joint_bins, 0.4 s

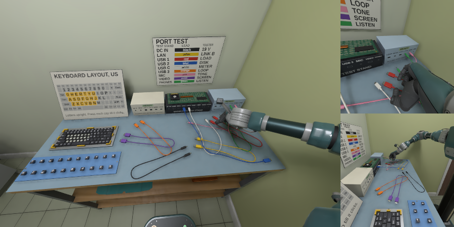R joints 100 72 -122 112 -144 54 -59, 562 -325 62, 31 28 -91, 67 -74 1, 11, tips 17 28 107, 18 66 107, 6 43 74, -10 41 66, -21 40 59. Torso joints 665. Base. Head -4 45. Camera 133 -11 569, 70 -5 -71, -7 -100 0

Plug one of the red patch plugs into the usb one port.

103 107 130 107 100 125 159 31 128 128 128 128 128 128 128 128 128 128 128 128 128 128 128 128 128 128 128 128 128
